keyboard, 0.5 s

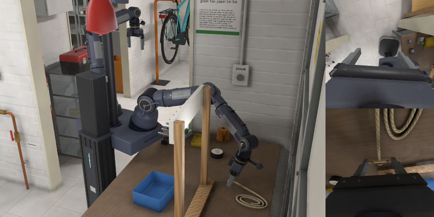R 311 959 1387, -24 96 15, -47 1 -88, 69. L -189 521 2293, 0 100 0, 76 0 -65, 110. Base. Camera 1012, -1 39 92, 100 2 0

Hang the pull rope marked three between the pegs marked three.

R> d36 r98 w42 i3 q2 l2 x11
